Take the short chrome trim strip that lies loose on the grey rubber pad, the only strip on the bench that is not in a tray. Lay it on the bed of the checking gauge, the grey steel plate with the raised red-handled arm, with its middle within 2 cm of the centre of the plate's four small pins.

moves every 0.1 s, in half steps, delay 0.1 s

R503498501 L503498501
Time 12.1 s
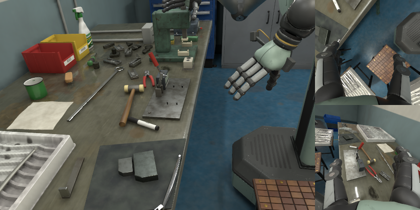C532 R519563544440526424420470553126t500425645i523574647m500574647r477574647e610592628 L560592413463591519586525545126t500576645i523426647m500426647r477426647e655492393

Li500498499r500498499
Li500490495r500490495
Li500486493r500486493
Li500481489r500481489
Li500485491r500485491
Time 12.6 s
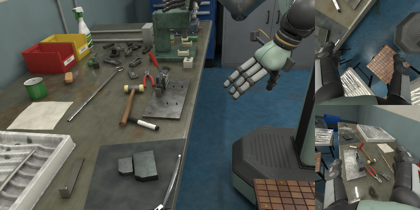C532 R519563544440526424420470553126t500425645i523574647m500574647r477574647e610592628 L561592413463591519586525545126t500576645i523412640m500426647r477412640e655492393

Li500488492r500488492
Li500491493r500491493
hold
hold
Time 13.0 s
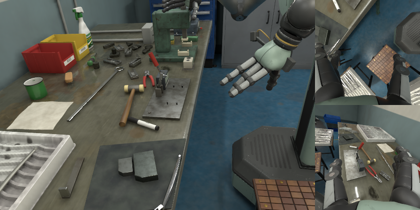C532 R519563544440526424420470553126t500425645i523574647m500574647r477574647e610592628 L561592413463591519586525545126t500576645i523398630m500426647r477398630e655492393

L497498499497506502500t500496500m500504500
L491498494490516504500t500493500m500508500
L483500487484528505500t500490500m500510500
L477502481479538508500t500490500m500510500
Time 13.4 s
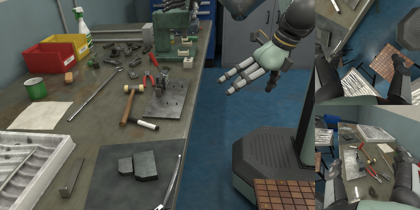C532 R519563544440526424420470553126t500425645i523574647m500574647r477574647e610592628 L558592411464592517590529533117t500569645i523398629m500434647r477398629e652492392

L472502477475548508500t500491500m500510500
L467502473470556509500t500492500m500510500
L466506471467560508500t500494500m500511500
L466506471467558508500t500494499m500511500
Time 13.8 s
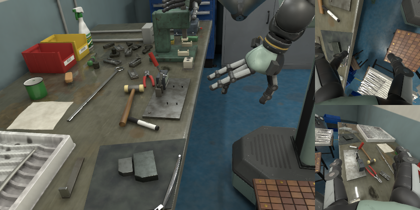C532 R519563544440526424420470553126t500425645i523574647m500574647r477574647e610592628 L550593404464593511591537482092t500558646i523398629m500449647r477398629e644491389

L466506471466560506500t500493499m500511497
L467508473468560505500t500492499m500511492
L467510473470560504500t500492500m500511489
L466510471467560504500t500491498m500510487
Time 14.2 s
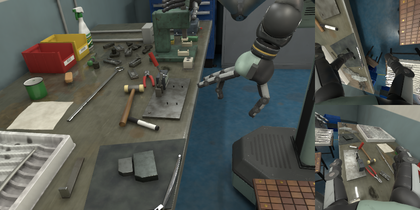C532 R519563544440526424420470553126t500425645i523574647m500574647r477574647e610592628 L542595398465593505571530436068t500550645i523398629m500464637r477398629e635491387

L466510471466560502500t500491495m500510491
L467510473468560501500t500491492m500510495
L467510473469560500500t500491489m500510498
L467512473469560500500t500491488m500505500
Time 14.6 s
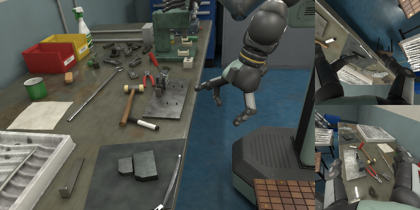C532 R519563544440526424420470553126t500425645i523574647m500574647r477574647e610592628 L534598392466594499535511407044t500537636i523398629m500476630r477398629e625492385

L467514473468560498500t500490491m500505500
L467514476467560497500t500492495m500504500
L467514476469562495500t500493499
L468514475471560494500t500494501
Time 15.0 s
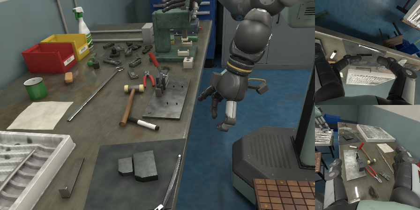C532 R519563544440526424420470553126t500425645i523574647m500574647r477574647e610592628 L527602386467594492489488401030t500528628i523398629m500480630r477398629e615494385

L468516475471560494500t500493501
L467516476470560493500
L467518476470560493500t500496500e453512503
L468520478469560491500t500500499i500501501m500503499r500501501
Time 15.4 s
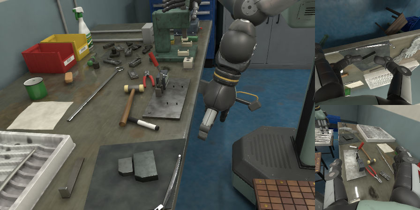C532 R519563544440526424420470553126t500425645i523574647m500574647r477574647e610592628 L519606380468594486447470421024t500522629i523398629m500481630r477398629e606496385

L468520478470560490500t500498498i500505504m500507497r500505504
L468520478472560489500t500499500i500500499m500500501r500500499
L469522479471560487500t500498500i500499500m500501500r500499500
L470524481471560487500t500499501i500497497m500496502r500497497
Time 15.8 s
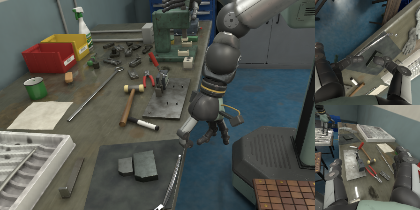C532 R519563544440526424420470553126t500425645i523574647m500574647r477574647e610592628 L512611376469593481419464455020t500521629i523399630m500483630r477399630e596500385

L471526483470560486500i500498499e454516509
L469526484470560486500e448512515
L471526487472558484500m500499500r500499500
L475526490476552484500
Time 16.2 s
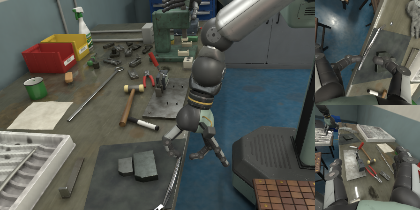C532 R519563544440526424420470553126t500425645i523574647m500574647r477574647e610592628 L505617372470592474405470502022t500521629i523397629m500481631r477397629e586503388

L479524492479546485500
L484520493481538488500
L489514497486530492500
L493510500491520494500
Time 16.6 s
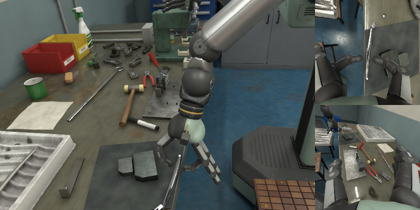C532 R519563544440526424420470553126t500425645i523574647m500574647r477574647e610592628 L501622370471591470408482534022t500521629i523397629m500481631r477397629e578505392

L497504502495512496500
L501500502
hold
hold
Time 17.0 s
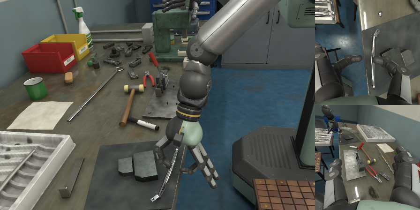C532 R519563544440526424420470553126t500425645i523574647m500574647r477574647e610592628 L500623370472591470409484539022t500521629i523397629m500481631r477397629e576505393

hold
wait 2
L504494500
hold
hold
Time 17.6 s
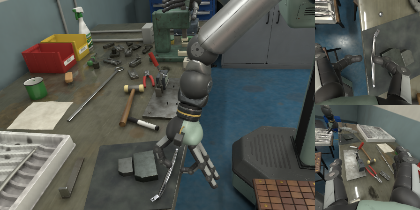C532 R519563544440526424420470553126t500425645i523574647m500574647r477574647e610592628 L501623370471591470409484539022t500521629i523397629m500481631r477397629e576505393

hold
L502500515501500497500
L502504529504500495500t500499500m500501500
L500508542506498491500
L500510547509498488500
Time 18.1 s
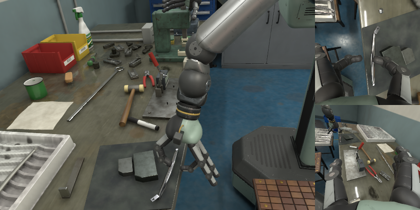C532 R519563544440526424420470553126t500425645i523574647m500574647r477574647e610592628 L501624374474592472409486538021t500520629i523397629m500481631r477397629e574505395

L499516548509498485500
L499520545510498482500
L500522538512498481500
L499522529511498484500
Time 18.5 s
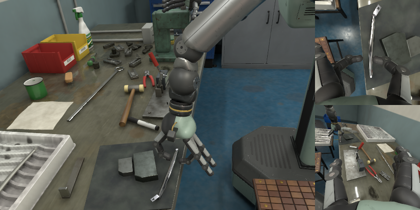C532 R519563544440526424420470553126t500425645i523574647m500574647r477574647e610592628 L500628384486597478407495536020t500520629i523397629m500482631r477397629e565507401

L500520516509498488500
L502514508
L502506503502500499500
hold
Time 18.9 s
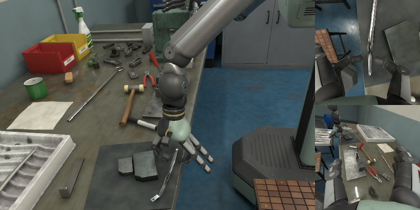C532 R519563544440526424420470553126t500425645i523574647m500574647r477574647e610592628 L500633387494598483406500535020t500520629i523397629m500482631r477397629e561510403

hold
hold
L501500502
L500502500502500499500
L500504500
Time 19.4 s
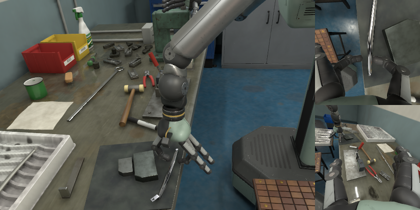C532 R519563544440526424420470553126t500425645i523574647m500574647r477574647e610592628 L500633387494598484406500535020t500520629i523397629m500482631r477397629e561510404

L498504501
L501506502
L501506502
L503504501
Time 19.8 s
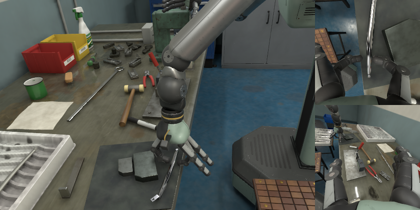C532 R519563544440526424420470553126t500425645i523574647m500574647r477574647e610592628 L499635387494599484406500535020t500520629i523397629m500482631r477397629e560512404

L503504501
L503506501
L501506502
L501504502
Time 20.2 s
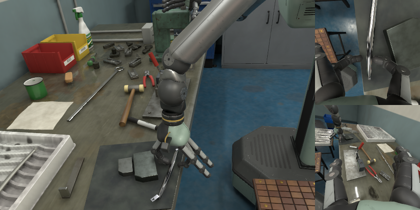C532 R519563544440526424420470553126t500425645i523574647m500574647r477574647e610592628 L499637387494599484406500535020t500520629i523397629m500482630r477397629e559513404

L503496501
L503496501
hold
hold
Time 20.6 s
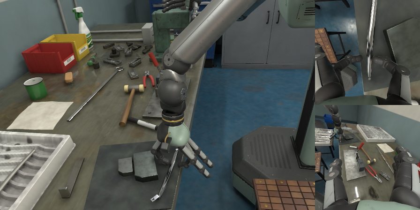C532 R519563544440526424420470553126t500425645i523574647m500574647r477574647e610592628 L499637387494599484406500535020t500520629i523397629m500482630r477397629e559513404

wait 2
Lt500497500m500503500
L501498502t500496500m500505500
L501500502t500496500m500505500
L503500501t500496500m500505500
Lm500505500
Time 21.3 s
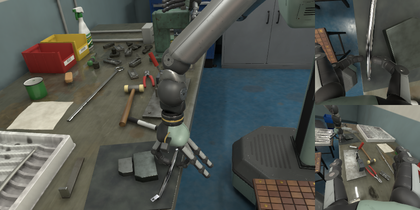C532 R519563544440526424420470553126t500425645i523574647m500574647r477574647e610592628 L499637388494599484406500535011t500516629i523397629m500487630r477397629e559513404

Lt500497500m500505500
Lt500497500m500505500
Lt500501500m500501500
Lt500499498i500502502m500504497r500502502
Lt500498498i500505505m500505497r500506505
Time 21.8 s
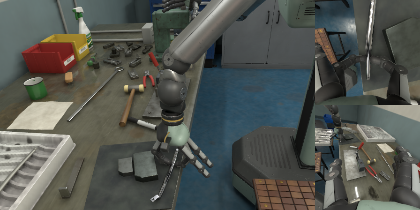C532 R519563544440526424420470553126t500425645i523574647m500574647r477574647e610592628 L499636388494599484406500535008t500515629i523397629m500490631r477397629e559513404

Lt500496498i500507506m500505497r500508506
Lt500496499i500507506r500507505
Li500506505r500506505
Lr500507504
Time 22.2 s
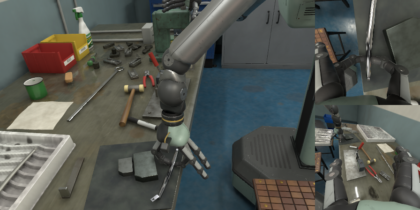C532 R519563544440526424420470553126t500425645i523574647m500574647r477574647e610592628 L499637388494599484406500535008t500515628i523406636m500490630r477406636e559513404

hold
L504498500i500502501r500502501
L504494500
L505494504
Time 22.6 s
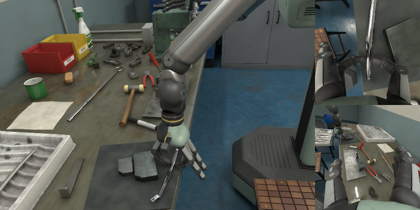C532 R519563544440526424420470553126t500425645i523574647m500574647r477574647e610592628 L499636387494599484406500535007t500515629i523412640m500490630r477414642e559512404

L505494511t500497499i500497498r500494496
L509496518t500498499i500494496m500503499r500493495
L511496526i500493495r500492495
L512496528i500494495r500493495
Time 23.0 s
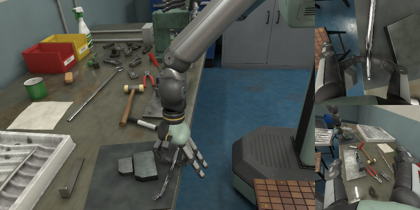C532 R519563544440526424420470553126t500425645i523574647m500574647r477574647e610592628 L501636391494599484406500535007t500515629i523409639m500490631r477411640e560511404

L511498522r500494495
L508500514
Li500495496m500503498r500501500
Lr500503502
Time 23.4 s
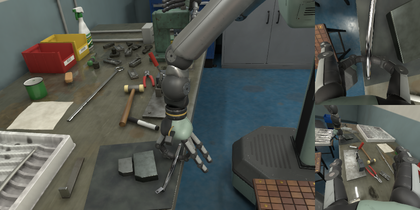C532 R519563544440526424420470553126t500425645i523574647m500574647r477574647e610592628 L502636394494599484406500535007t500515629i523410639m500490631r477406636e560511404

hold
hold
hold
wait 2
L502500503
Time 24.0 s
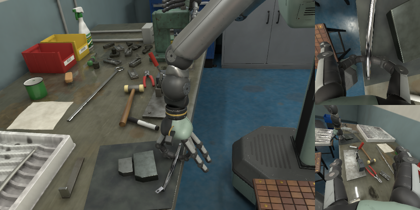C532 R519563544440526424420470553126t500425645i523574647m500574647r477574647e610592628 L502636394494599484406500535007t500515629i523409639m500490631r477409638e560511404

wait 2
Li500496497m500503499
L503498501t500499500i500499499m500501500
Lt500501500i500499500m500499500
hold
Lt500502500i500499499m500498500
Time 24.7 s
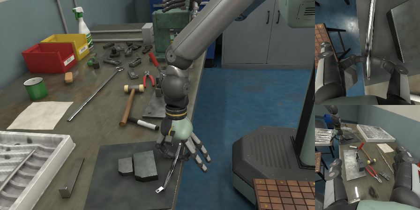C532 R519563544440526424420470553126t500425645i523574647m500574647r477574647e610592628 L502637394494599484406500535008t500515629i523409639m500490631r477409638e560511404

Lt500502500i500500501
Lt500504500i500502502m500496500
Lt500507500i500496497m500491500r500496497
Lt500507501i500492494m500492500r500493495
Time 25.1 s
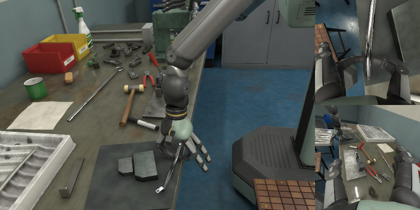C532 R519563544440526424420470553126t500425645i523574647m500574647r477574647e610592628 L502637394494599484406500535013t500518628i523410639m500487630r477409638e560511404

Lt500506501m500496500r500491494
Li500493494r500493494
Lt500503501i500495495
L501496502r500497497
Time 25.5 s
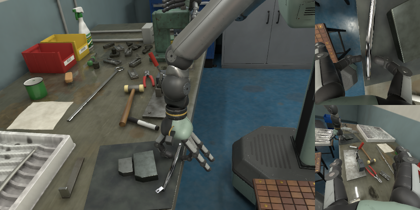C532 R519563544440526424420470553126t500425645i523574647m500574647r477574647e610592628 L502637394494599484406500535024t500523628i523402633m500481630r477402633e560511404

L501492502r500496496
L502488499498502501500t500500501r500496496
L501486495t500497500i500494494
L499484491497502502500t500496500
